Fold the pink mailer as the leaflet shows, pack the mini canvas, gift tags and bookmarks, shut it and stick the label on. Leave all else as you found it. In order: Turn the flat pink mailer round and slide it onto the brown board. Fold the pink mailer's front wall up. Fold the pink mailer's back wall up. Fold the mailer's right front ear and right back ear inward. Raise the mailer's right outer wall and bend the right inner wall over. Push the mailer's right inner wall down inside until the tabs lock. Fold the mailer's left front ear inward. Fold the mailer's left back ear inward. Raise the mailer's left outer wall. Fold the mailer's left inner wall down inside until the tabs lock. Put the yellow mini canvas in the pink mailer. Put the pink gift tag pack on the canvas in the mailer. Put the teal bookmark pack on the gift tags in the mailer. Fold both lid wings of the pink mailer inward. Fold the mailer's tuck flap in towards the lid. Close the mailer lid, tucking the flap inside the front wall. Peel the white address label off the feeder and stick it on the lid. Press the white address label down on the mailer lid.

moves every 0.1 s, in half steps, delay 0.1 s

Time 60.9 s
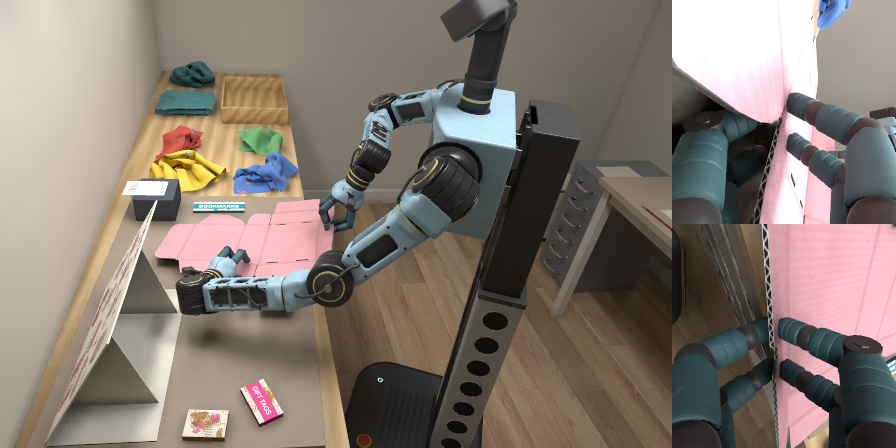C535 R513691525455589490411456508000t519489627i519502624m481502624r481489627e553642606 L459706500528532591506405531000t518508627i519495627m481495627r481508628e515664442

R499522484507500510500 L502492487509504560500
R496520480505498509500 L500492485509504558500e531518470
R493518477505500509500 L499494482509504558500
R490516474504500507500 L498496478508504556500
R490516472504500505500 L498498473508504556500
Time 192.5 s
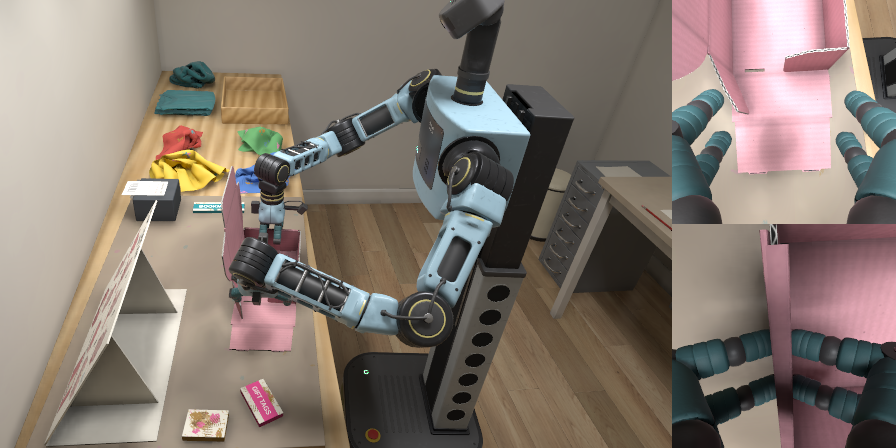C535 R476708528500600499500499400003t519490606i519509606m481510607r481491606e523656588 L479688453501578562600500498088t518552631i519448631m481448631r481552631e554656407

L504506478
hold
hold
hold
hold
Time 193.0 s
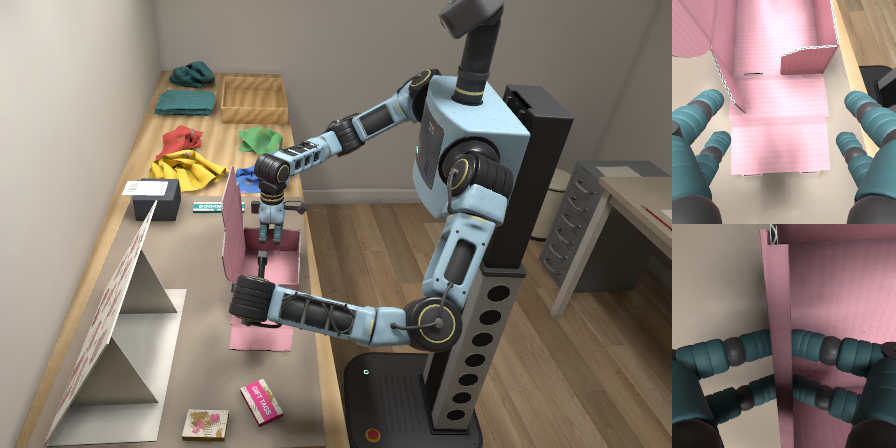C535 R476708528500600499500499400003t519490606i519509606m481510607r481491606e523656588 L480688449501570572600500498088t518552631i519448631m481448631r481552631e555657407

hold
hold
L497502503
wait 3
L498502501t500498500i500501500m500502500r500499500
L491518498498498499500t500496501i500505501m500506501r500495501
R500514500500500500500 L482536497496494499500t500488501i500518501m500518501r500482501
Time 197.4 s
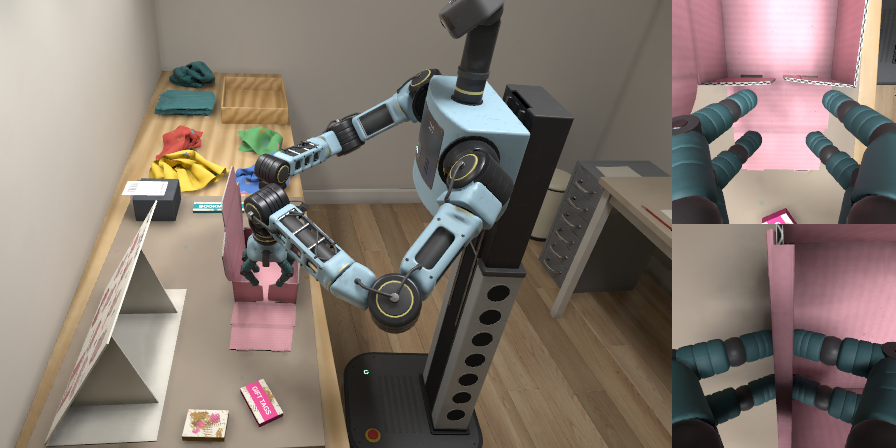C535 R476709527500600500503500400003t519490606i519509606m481509606r481491606e522656588 L480687467499597525600500504045t518535632i519474631m481476631r481524631e542652411

L512500440548500501500e568502461
L510504449548500501500t500503499e561508474
L511508451546500501500
L511510453546500501500
L510510457544500502500
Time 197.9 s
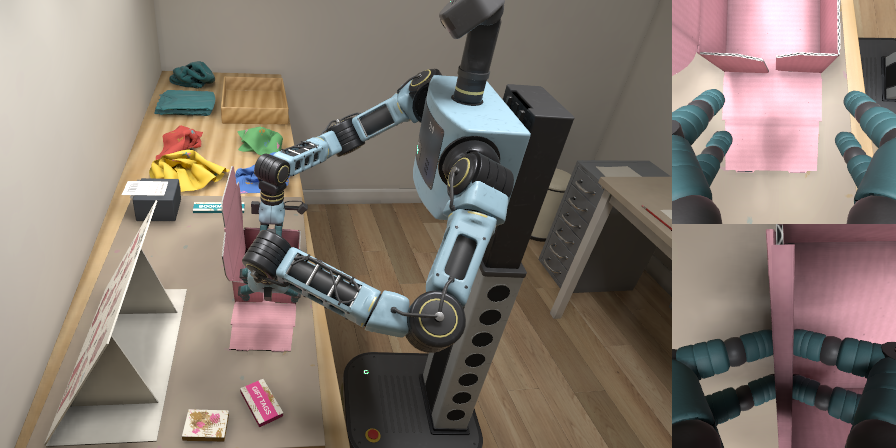C535 R476709527500600500503500400003t519490606i519509606m481509606r481491606e522656588 L483687454498581559600500503088t518552631i519448631m481448631r481552631e558652402

L508508471532500501500
L504504484
hold
hold
hold
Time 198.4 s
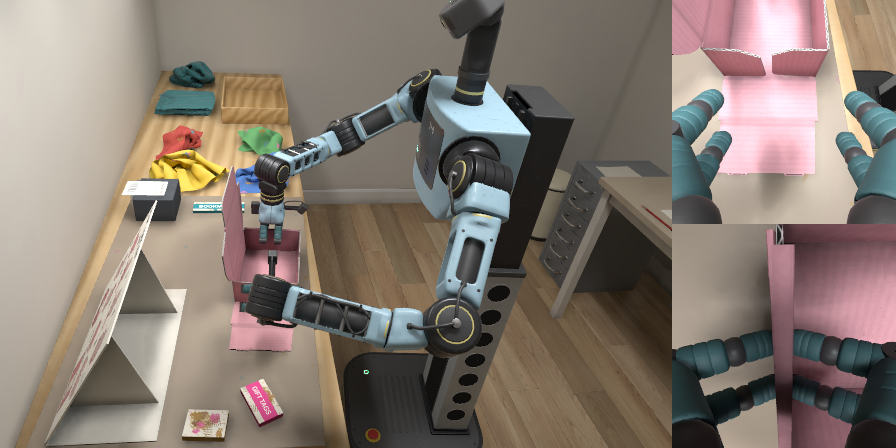C535 R476709527500600500503500400003t519490606i519509606m481509606r481491606e522656588 L485688449497569572600500504088t518552631i519448631m481448631r481552631e562653402

hold
Lt500502500i500498500m500497500r500502500
Lt500507501i500493501m500493501r500507501
Lt500511500i500489500m500489500r500511500
Lt500511500i500488500m500488500r500512500
hold
Lt500504500
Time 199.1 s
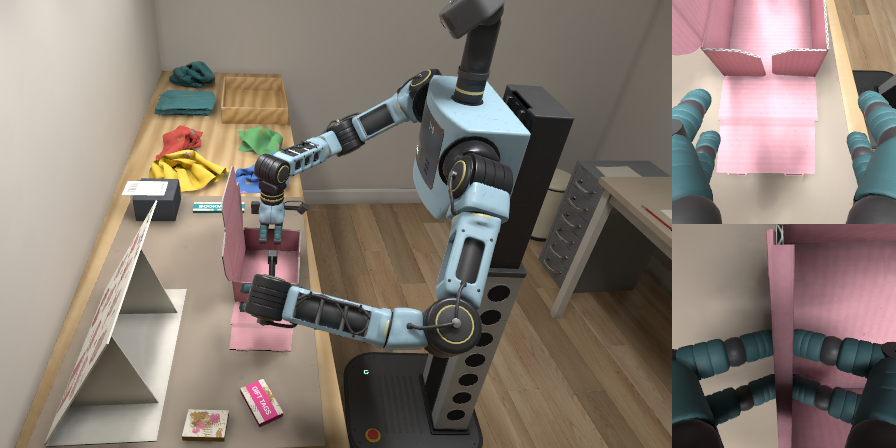C535 R476709527500600500503500400003t519490606i519509606m481509606r481491606e522656588 L485688450497569572600500504111t518564631i519437632m481437631r481563631e562653402

hold
hold
L497504488t500495500i500504500m500504500r500496500
L493508477498500499500t500493502i500511503m500511503r500489503
L492512467t500496500i500504500m500504500r500496500
L492512465496500499500t500492499i500508499m500508499r500492499
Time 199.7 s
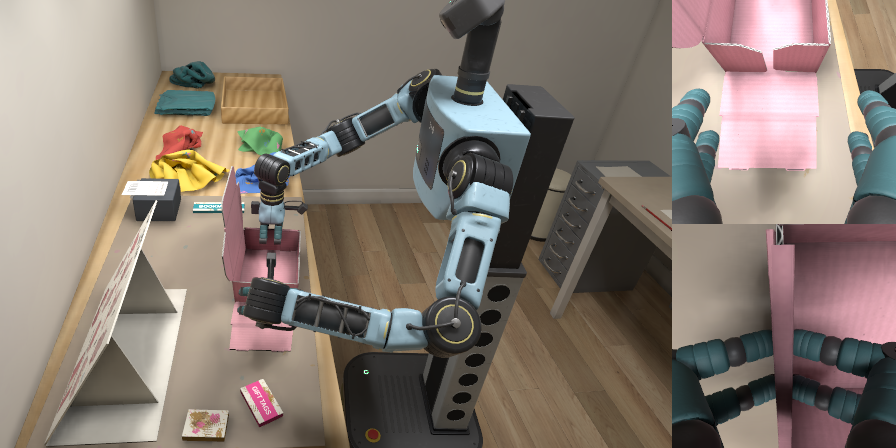C535 R476709527500600500503500400003t519490606i519509606m481509606r481491606e522656588 L484689446498570571600500504104t518561632i519441633m481440633r481559633e561653402

R501512502496498499500 L493514462t500496500i500505501m500506501r500494501
R501512504491498498500 L491512463496500501500t500486502i500521503m500522503r500478503
R502512506487500500500 L491512463496500501500t500497499i500506499m500506499r500494499
R502512506485500498500 L492512465494500500500t500492499i500505498m500505498r500495498
R500512506485500498500 L494512466t500494498i500501497m500501497r500499497
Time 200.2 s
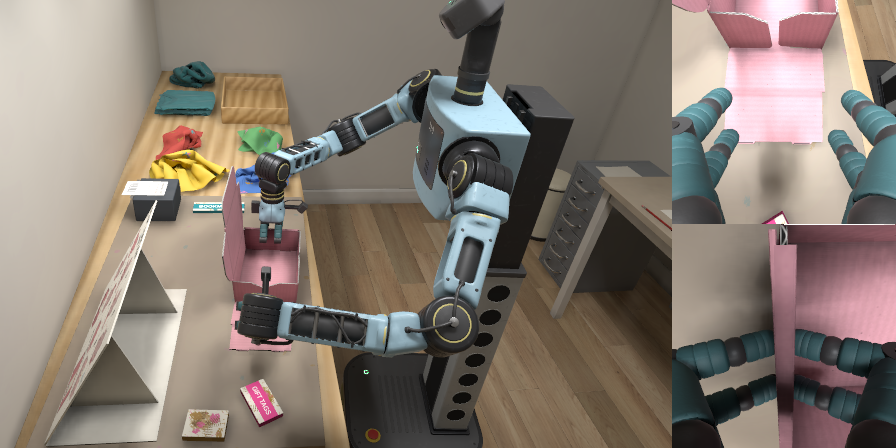C535 R476708527500600495503495400003t519490606i519509606m481509606r481491606e523657590 L482691439497571570600500503081t518551632i519453634m481454633r481546633e560652401

R500510508485498498500 L495514468t500498500i500500499m500501499r500499499
R500510508485498500500 L493516471496498499500t500486500i500520499m500521499r500479499
R500510508485498498500 L493518475496500499500t500495495i500506493m500506493r500494492
R500510508485500498500 L494524481496500499500t500489485i500510485m500508487r500492487
R500510506487500500500 L497532488496500501500t500495496i500505500m500505497r500495496
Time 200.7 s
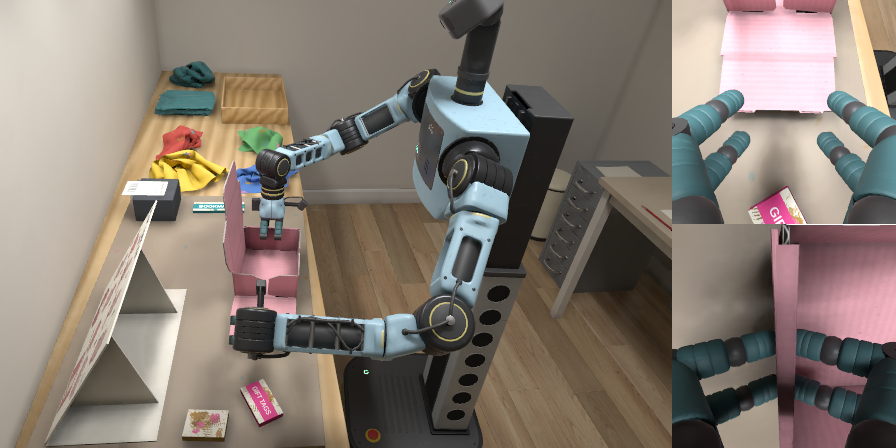C535 R476708528501599485503485401003t519491606i519509607m481509606r481491606e526658594 L481695432498573568600499504060t518539629i519463629m481464629r481536629e558651402

R502510506491500498500 L496542499t500503499i500497496m500498494r500502494
L498552509t500495493i500508488m500508488r500492488
L498558515t500491486m500508486
L499556519t501489487i500509487r500492489
L500540515t501496495i500503495m500503496r500497496
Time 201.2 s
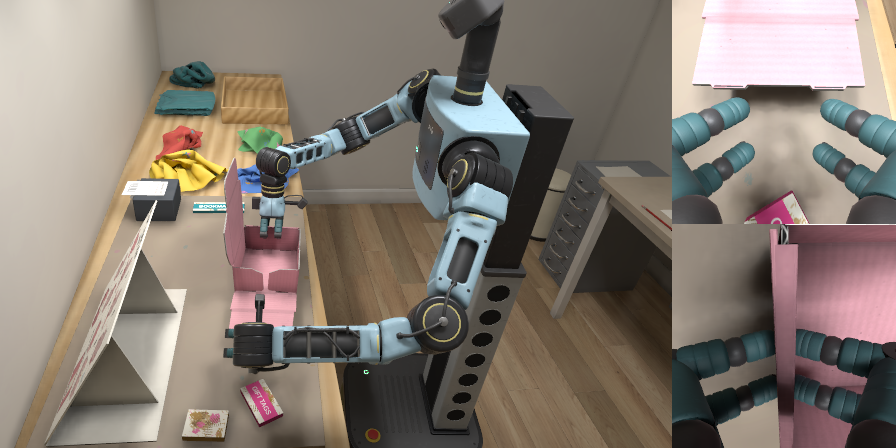C535 R476708529501598480503480402003t519491606i519509607m481509606r481491606e527658596 L480706433498574567600500504040t519528613i519472613m481473613r481528613e557655405

Lt500498497i500502497m500502497r500498497
Rm500483485r500517487 Lt500497498i500504498m500504498r500495498
Lt500493496i500510495m500510495r500489495
Lt500498499i500503499m500503499r500497499
Lt500502500i500498500m500498500r500503500
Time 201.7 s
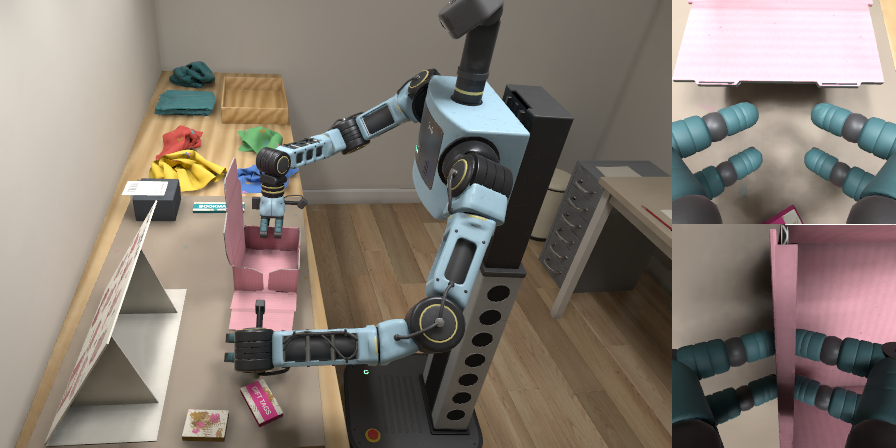C535 R476708529501598480503480402003t519491606i519509607m481509606r481491606e527658596 L480708434497574567600500504027t519522609i519479609m481480608r481520608e557656406

L501500502r500506502
Lm500496501
hold
L500508508
L503520516
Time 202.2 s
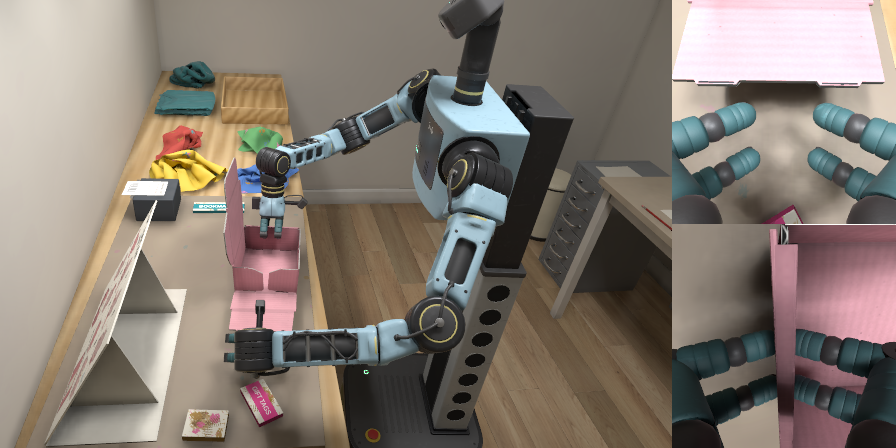C535 R476708529501598480503480402003t519491606i519509607m481509606r481491606e527658596 L480708434497574567600500504034t519525610i519475610m481475610r481525610e557656406

L502524529
L502518541
R502510499504500499500 L500506544502502501500
R501510498510500499500 L500496535503504503500
R501512496516500499500 L500490527506504505500
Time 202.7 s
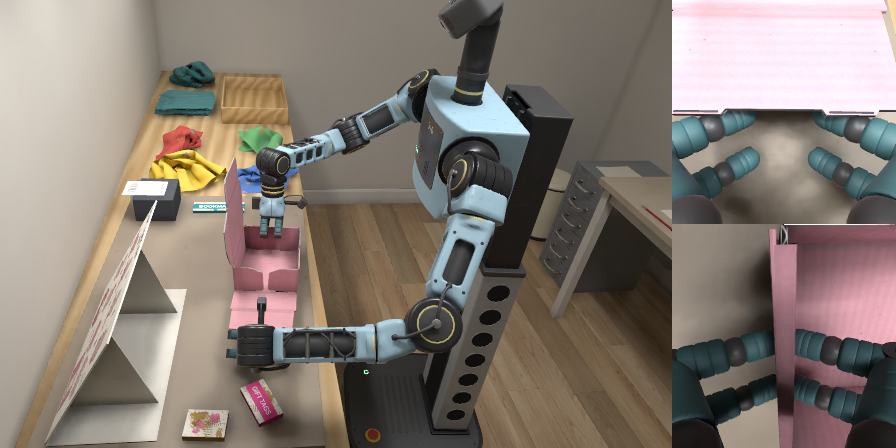C535 R476708529501598482503482402003t519491606i519509607m481509606r481491606e527658595 L480712441498574568600501503035t519525610i519475610m481475610r481525610e557658408

R502512493521500500500 L499488523506506507500
R502514493523500500500 L500486521508506506500
R502514493525500499500 L498486521509506508500
R503514495519500501500 L499486525510512514500
R501514498513500500500i500483485r500517485 L501484531513520523500
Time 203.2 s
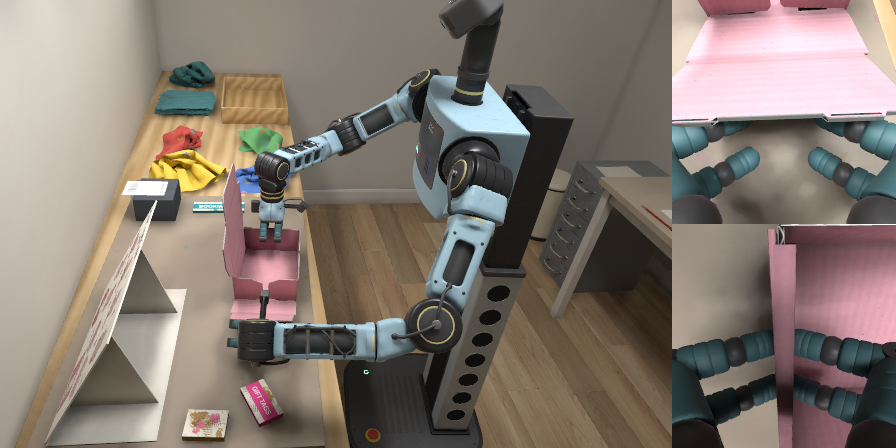C535 R476709528501600496503496400003t519491606i519509606m481509606r481491606e524657590 L480709445497570571600505499035t519525610i519475610m481475610r481525610e557659408

L501482537516528533500
L502482541518534541500
L500482544520536546500
L498482544520538548500
L498484542517538549500i500499501
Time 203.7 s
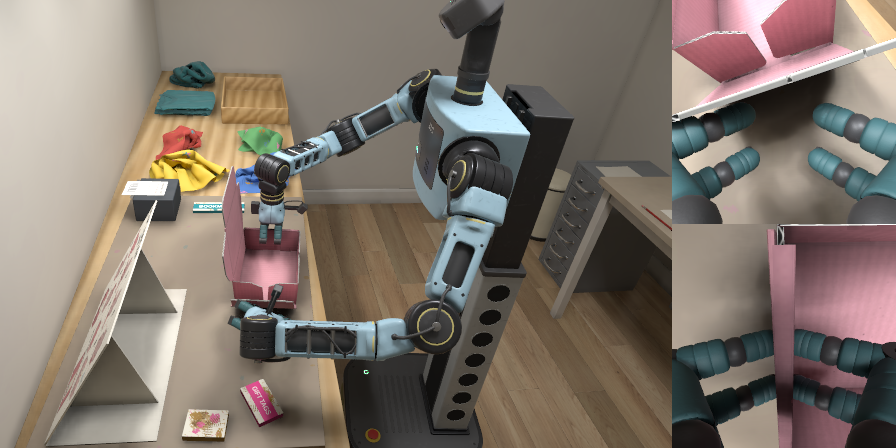C535 R476709527500600499503499400003t519491606i519509606m481509606r481491606e523656588 L480705453496559581591535479035t519525610i519474610m481475610r481525610e558662411

L497486540511536551500
L497488538505536553500
L496490537503536553500
L496492537501536554500
L497490538499536554500
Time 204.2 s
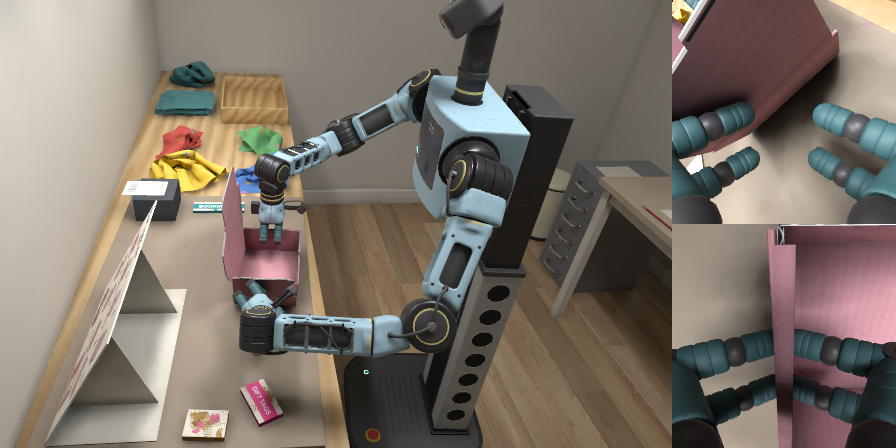C535 R476709527500600499503499400003t519491606i519509606m481509606r481491606e523656588 L479703460497554584567563462035t519525610i519474610m481475610r481525610e557664414

L495488541492536552500
L496486543485536550500
L496486545481536549500
L498486544479536550500
L498488536483528540500
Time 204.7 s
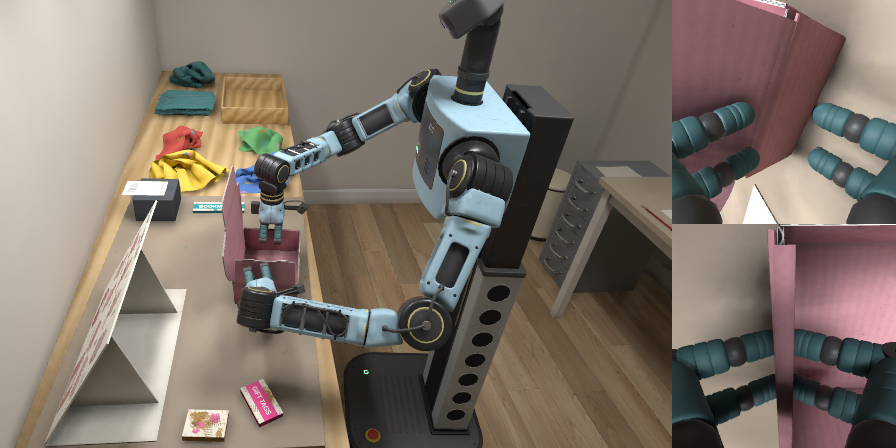C535 R476709527500600499503499400003t519491606i519509606m481509606r481491606e523656588 L478700470498561580524578441035t519525610i519474610m481475610r481525610e555665416

L500492523
hold
L499500504499502502500i500499500
hold
Li500498501
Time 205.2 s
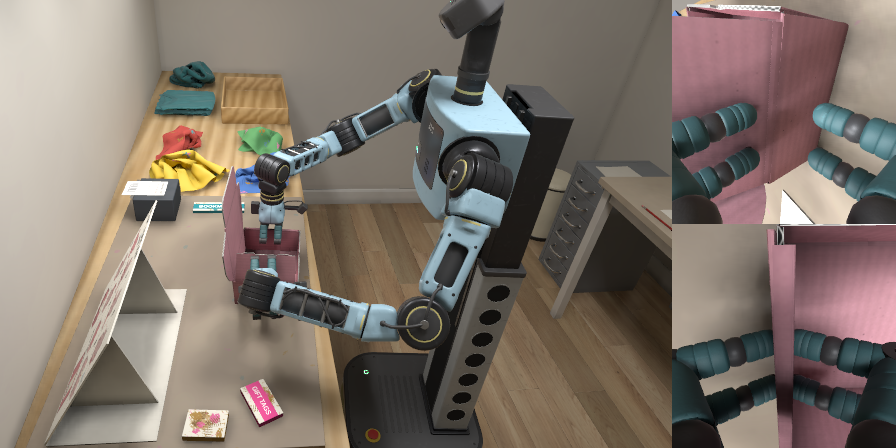C535 R476709527500600499503499400003t519491606i519509606m481509606r481491606e523656588 L478699472497564577511577437034t519525610i519476609m481475610r481525610e555664416

L500500508498500501500
L502500527493506506500
L503500545484510511500i500497502
L503502545470510511500
L502506537458508506500i500495503m500497502
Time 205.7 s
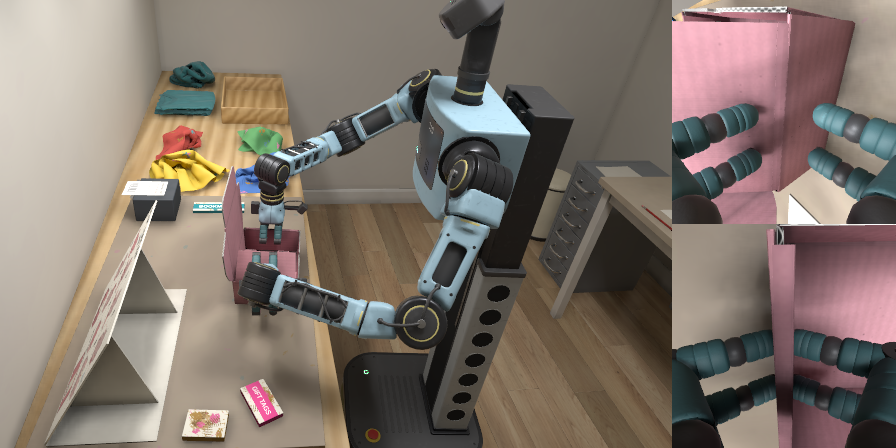C535 R476709527500600499503499400003t519490606i519509606m481509606r481491606e523656588 L478699476498568574506574433033t519525610i519477609m481477608r481525610e554665417

L500510523449504503500
L500512513444502500500m500497502
L498514507443500498500i500497502
L499514504441498498500m500498501
L499516502441498498500
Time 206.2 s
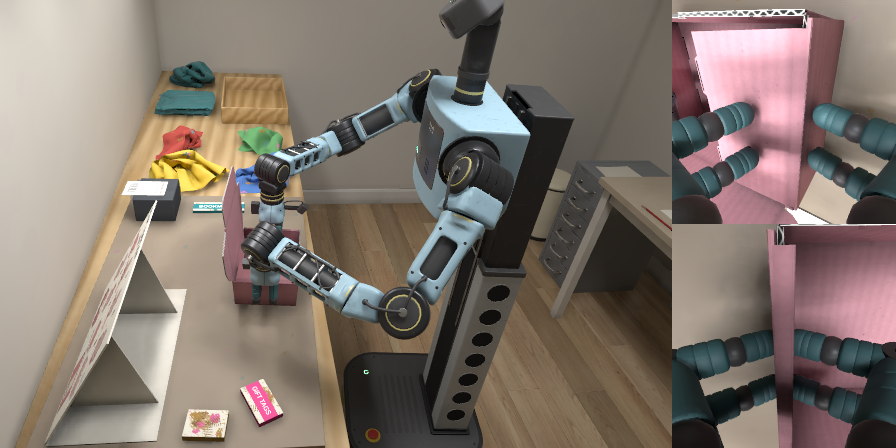C535 R476709527500600499503499400003t519491606i519509606m481509606r481491606e523656588 L479702479499591541503541409036t519525610i519473611m481474610r481525610e545661419

L499518502442500500500
L498520501444500500500i500499500
L500522500444500500500
L499526498443500498500m500499500
L501530496449500498500i500499500m500499500
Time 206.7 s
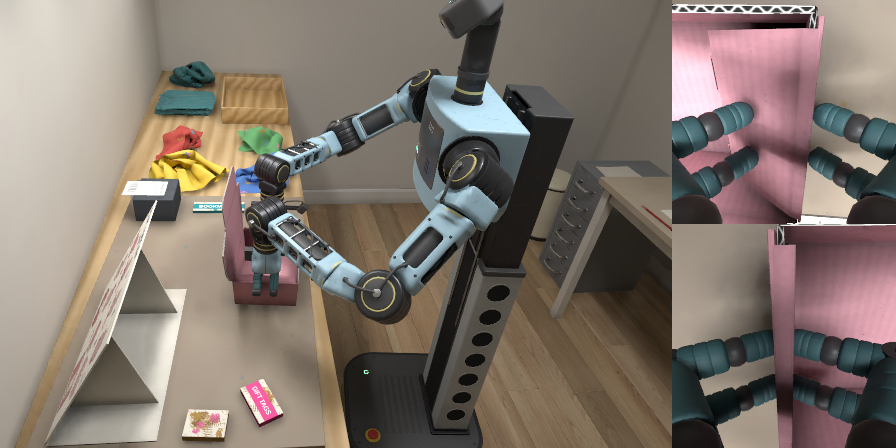C535 R476709527500600499503499400003t519491606i519509606m481509606r481491606e523656588 L478706478500600502504502400036t519525610i519473611m481474610r481526610e536659427

L499532490477500499500i500499499m500499500
L501532483504500501500i500500499m500499500
L501534475517500501500i500501499
L502530470517500501500t500499500m500501500
L502522479t500497498i500505498m500505498r500495498
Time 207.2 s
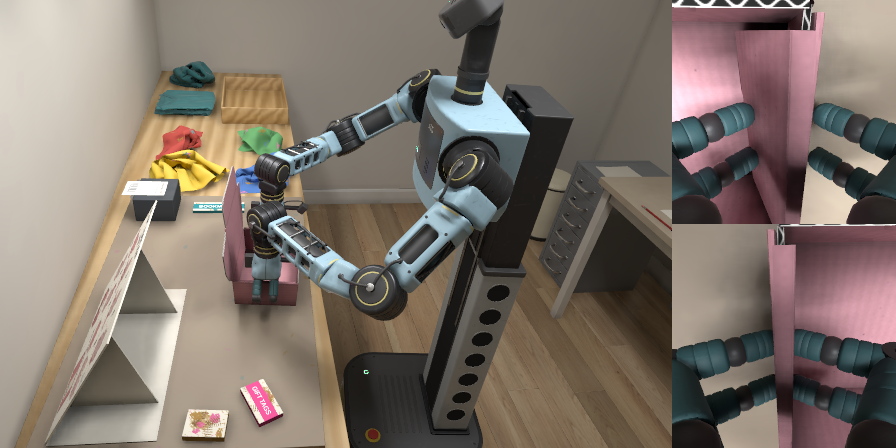C535 R476709527500600499503499400003t519491606i519509606m481509606r481491606e523656588 L479712475500600497504497400035t519525610i519475610m481474610r481525610e536660428

L500514485t500496498
Li500506498m500506497r500494497
Lt500498499m500506498
Lt500498499i500506498m500506498r500497498
L501508489i500507498m500507498r500497499
hold
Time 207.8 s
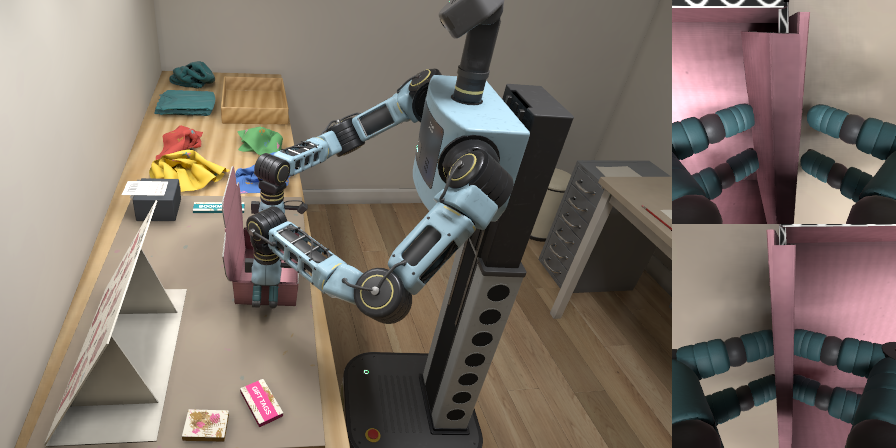C535 R476709528500600499503499400003t519491606i519509606m481509606r481491606e522656588 L479713475500600500503500400029t519521607i519476608m481476608r481519607e537660426

Lt500498499i500508497m500508497r500498499
Li500508497m500509497r500498499
Lt500498499i500509497r500498499
L500508487t500498499i500509497m500509497r500497499
Li500509497m500509496
Lt500498498i500509496m500510495r500497498
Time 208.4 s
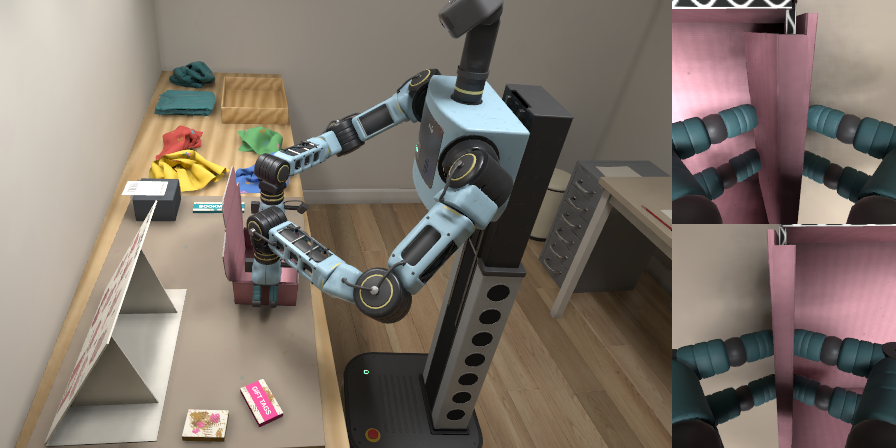C535 R476709527500600499503499400003t519491606i519509606m481509606r481491606e522656588 L479713475500600500503500400025t519519607i519478607m481478608r481516606e537660426

Lt500498498i500510496
Lt500498498m500510496r500498499
Li500510496m500510496r500498499
Lt500497497i500511495m500511495r500497498
Lm500511494r500496498
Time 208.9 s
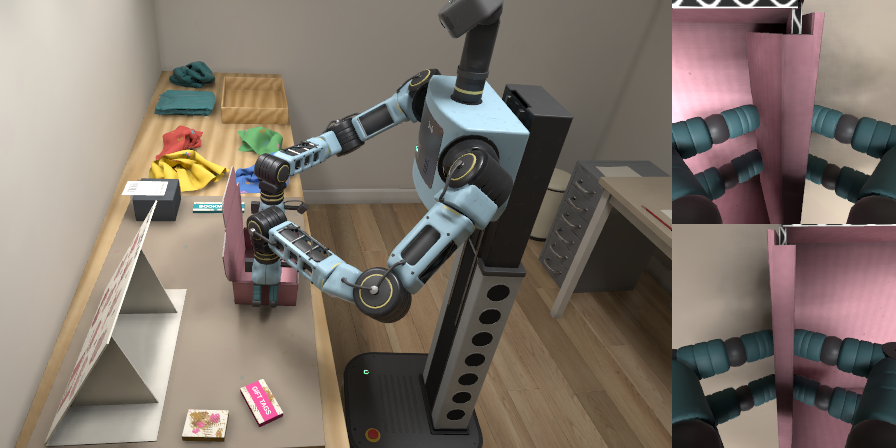C535 R476709527500600499503499400003t519491606i519509606m481509606r481491606e522656588 L479714475500600500503500400022t519518607i519479607m481479607r481514605e537660426

Lt500497497i500511494m500511494r500496497
Lt500497497i500512494m500512494r500495497
Lt500497497m500512494
Li500513493m500513492r500494496
Lt500497496
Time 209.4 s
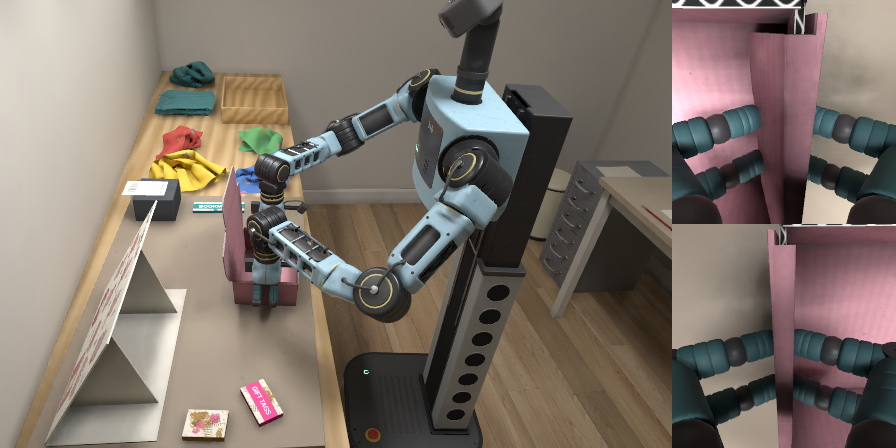C535 R476709527500600499503499400003t519491606i519509606m481509606r481491606e522656588 L479714475500600500503500400020t519516607i519480607m481480607r481514605e537660426

Lt500497496i500513492m500513492r500493495
Lt500496496i500513492m500513492
Lm500512493
L499504490r500495497
Lt500491494i500514492m500515492r500489495
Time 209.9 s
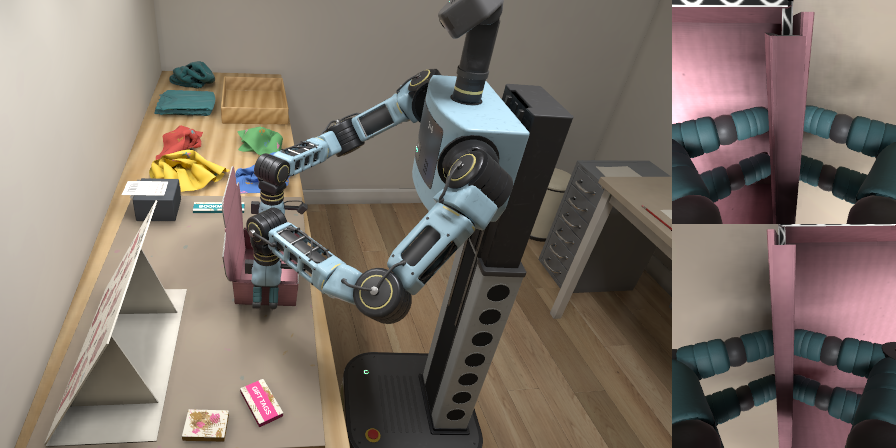C535 R476709527500600499503499400003t519491606i519509606m481509606r481491606e522656588 L479714474500600499504499400011t519514606i519487603m481487603r481510602e538660426

Lt500489493i500514493m500514492r500490495
Li500513493m500514492r500489495
L500500492i500513491m500514490r500489492
R499500498500500500500 L499500498500500500500i500513490m500514489r500488492
Lr500488491
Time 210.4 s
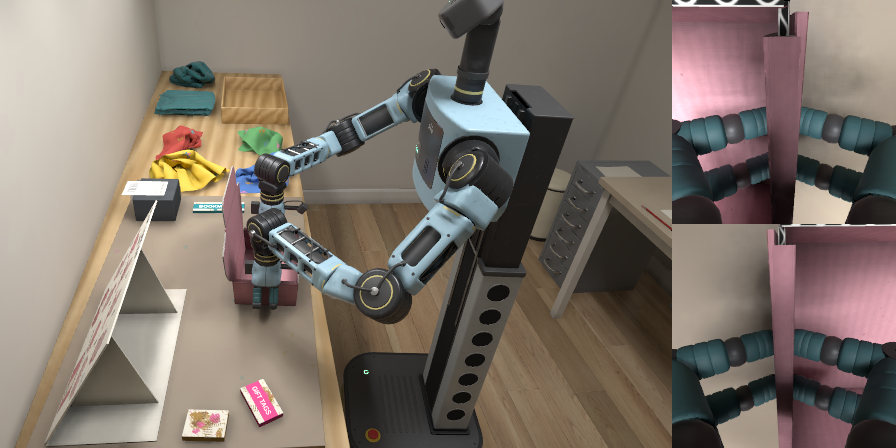C535 R476709527500600499503499400003t519491606i519509606m481509606r481491606e522656588 L479714474500600499504499400003t519509605i519490604m481490605r481509603e538660426

Lt500494495
hold
hold
L503502497
L503504495503502497500
L503504497
